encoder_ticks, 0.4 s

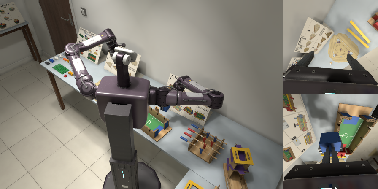R joints 60 89 -75 131 -56 0 65, 379 -246 213, 18 38 -91, -90 44 1, 5. L joints 122 37 -109 87 -74 7 -127, 636 195 427, 42 -2 -91, -91 -4 -42, 110. Torso joints 797. Base. Camera -886 -270 1446, 72 13 -68, 15 -99 -2
2734,3058,1200,3534,1405,2052,2791,5,3438,2470,804,3038,1203,2127,598,110,797,0,0,2048

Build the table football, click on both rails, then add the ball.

2735,3050,1200,3526,1402,2053,2791,0,3435,2465,802,3027,1205,2128,593,110,797,-74,49,1958
